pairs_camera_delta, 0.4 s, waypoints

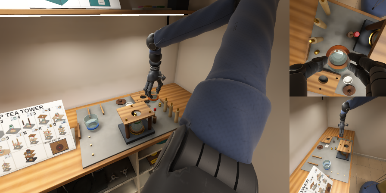R 64 -22 934, 0 84 54, -75 36 -56, 49, tips 0 -36 176, 15 36 178, -15 36 178. Base. Head -62 32. Camera 1482, 0 -85 -53

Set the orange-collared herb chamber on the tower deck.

position x=-42 y=-31 z=-99 rotation rx=-0.4 ry=+0.0 rz=-0.1 grip=-15 thumb thumb_x=+0 thumb_y=+11 thumb_z=-3 index index_x=+0 index_y=-8 index_z=-2 middle middle_x=+0 middle_y=-9 middle_z=-2 | base forward=+0 left=+0 turn_left=+0.0 | head pan=+0.1 tilt=+0.1
